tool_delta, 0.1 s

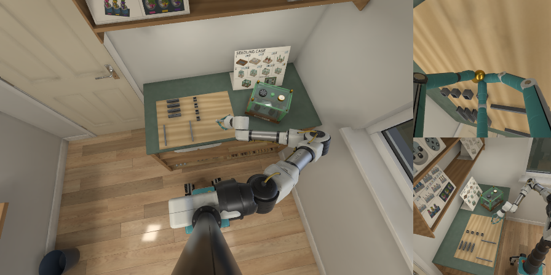R 86 1077 534, -37 83 42, -64 10 -76, 9, tips 0 -20 197, 5 5 200, -4 3 198. Base. Camera 1162, 0 93 36, 100 0 0

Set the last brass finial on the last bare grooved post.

R520465469509512483491t500515496i494486495m507487494 B500500500
